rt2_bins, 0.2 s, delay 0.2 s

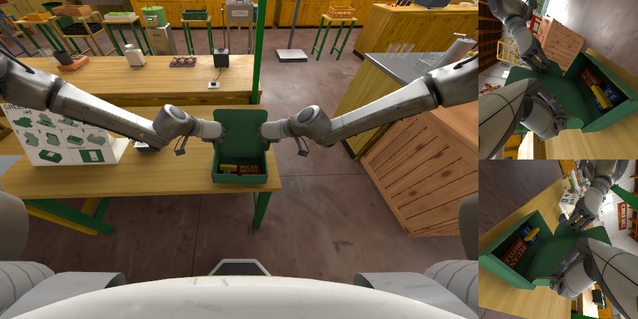R 610 -117 984, 51 -7 -86, 16 99 1, 0, tips 16 36 134, 22 49 134, 7 54 134, -12 60 131. L 612 103 984, 51 7 -86, -15 99 0, 0, tips 16 -37 133, 24 -50 133, 5 -54 136, -12 -62 130. Base. Head 0 52. Camera 132 0 1462, 62 0 -79, 0 -100 0

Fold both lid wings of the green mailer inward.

0 122 131 123 132 108 114 254 128 128 128 128 129 128 128 128 128 128 128 128 121 126 122 126 108 144 255 128 128 128 127 129 128 128 128 128 128 128 128 128 128 128 128 128
